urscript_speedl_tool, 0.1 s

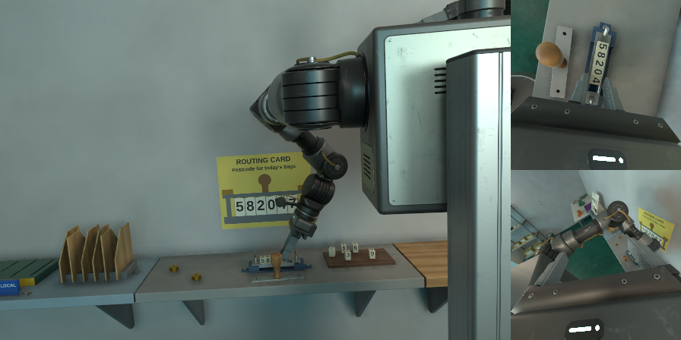R 350 -138 944, -94 29 17, 23 18 96, 110. L 58 404 1165, -50 87 1, 2 0 100, 27. Base. Camera 451, -1 13 99, 100 7 0

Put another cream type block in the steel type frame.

speedl(in_tool([0.000, 0.000, 0.000, 0.00, 0.00, 0.00]), a=5) # right
rq_move(0) # right
speedl(in_tool([0.030, 0.000, -0.052, 0.00, 0.00, 0.00]), a=5) # left
rq_move(192) # left
set_base([0.000, 0.000, 0.00])
